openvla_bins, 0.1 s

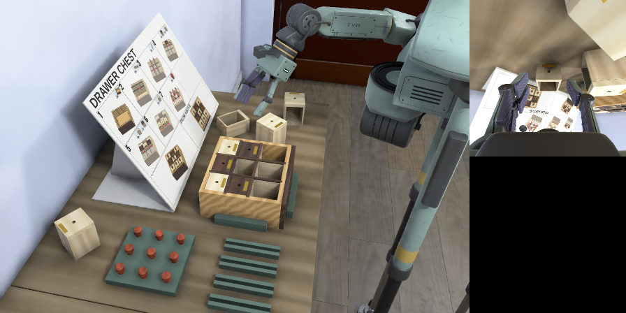R 43 -140 1169, -52 81 27, 52 56 -64, 66. Base. Camera 720, 0 -76 -65

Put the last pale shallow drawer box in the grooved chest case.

125 133 129 128 129 129 141 128 128 128
